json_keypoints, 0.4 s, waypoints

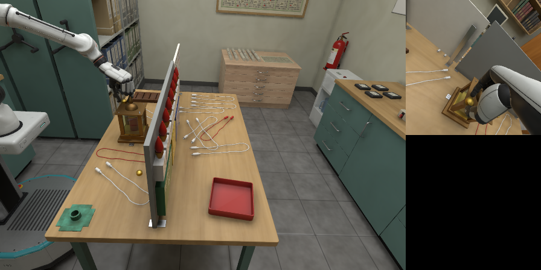R 645 114 193, 1 -9 -100, 100 -1 1, 15, tips 21 40 177, 22 90 178, 9 63 99, -14 59 89, -31 58 80. Base. Camera 993 -990 753, 5 82 -57, 100 -2 6
{"arm": {"points": [643.7, 124.7, 312.3, 627.2, 114.0, 192.6, 662.2, 113.6, 193.0], "thumb": [20.9, 40.2, 176.8], "index": [22.3, 90.2, 177.8], "middle": [9.3, 62.9, 98.7], "ring": [-14.2, 59.1, 88.6], "little": [-30.6, 58.2, 79.6]}, "base": [0.0, 0.0, 0.000]}

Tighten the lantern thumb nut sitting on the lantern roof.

{"arm": {"points": [643.8, 124.4, 312.4, 633.6, 113.7, 192.8, 656.0, 113.4, 193.0], "thumb": [1.5, 50.1, 176.9], "index": [41.0, 81.2, 178.0], "middle": [9.2, 62.7, 98.7], "ring": [-14.2, 59.1, 88.8], "little": [-30.8, 58.4, 78.8]}, "base": [0.1, 0.1, 0.000]}
